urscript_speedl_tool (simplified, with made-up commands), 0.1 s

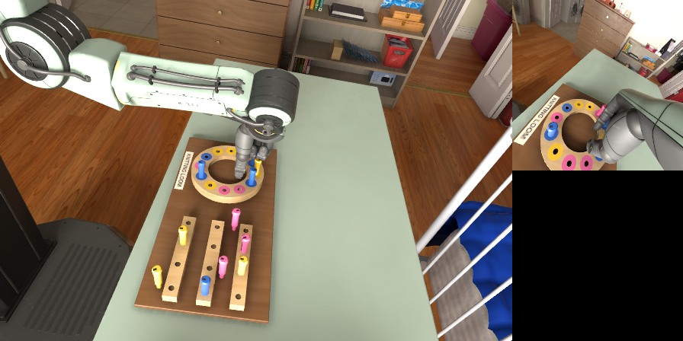R 37 525 543, -14 99 -10, 21 12 97, 10, tips 19 35 149, 21 77 150, 8 52 90, -13 48 80. Camera 582, 9 70 71, 99 -13 0

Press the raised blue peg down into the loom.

speedl(in_tool([0.000, 0.000, 0.000, 0.00, 0.00, 0.00]), a=5)
rq_move(233)
set_thumb([0.000, 0.000, 0.000])
set_index([0.000, 0.000, 0.000])
set_middle([0.000, 0.000, 0.000])
set_ring([0.000, 0.000, 0.000])
